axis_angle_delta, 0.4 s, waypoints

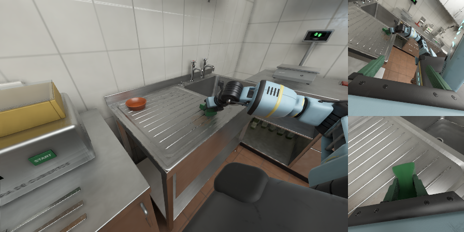R 494 -592 35, 61 -33 -72, -48 -88 -1, 37. L 383 42 342, -20 -91 -38, -93 5 37, 110. Camera 199 -60 372, 61 -55 -57, -67 -74 0

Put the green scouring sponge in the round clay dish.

right position: 6.1 5.0 4.9; rotation: -0.67 -0.74 -0.01 0.5; gripper: 3.5
left position: 0.0 0.1 0.0
